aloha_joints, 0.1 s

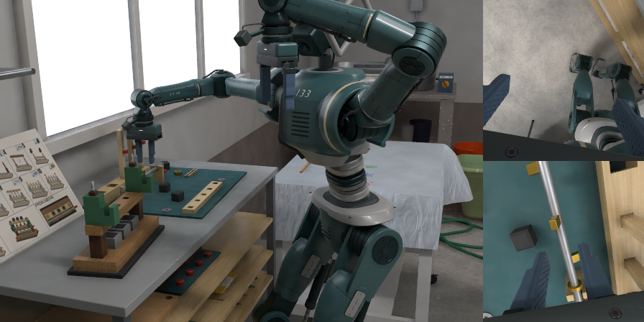R joints 95 74 -99 87 -89 86 -41, 449 -478 117, 0 -1 -100, 80 -59 0, 32. L joints -6 124 45 109 -43 107 -137, 299 297 419, 0 0 -100, 0 -100 0, 110. Torso joints 406. Base. Camera 778 1405 613, -33 -91 -26, -94 34 -2
[-0.098, 2.165, 0.781, 1.908, -0.756, 1.873, -2.398, 1.00, 1.652, 1.297, -1.726, 1.520, -1.551, 1.494, -0.714, 0.29, 0.406, 0.000, 0.000, 0.000]

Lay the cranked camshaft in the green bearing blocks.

[-0.099, 2.165, 0.781, 1.908, -0.756, 1.873, -2.399, 1.00, 1.642, 1.297, -1.729, 1.520, -1.553, 1.482, -0.715, 0.29, 0.406, 0.000, 0.000, 0.000]
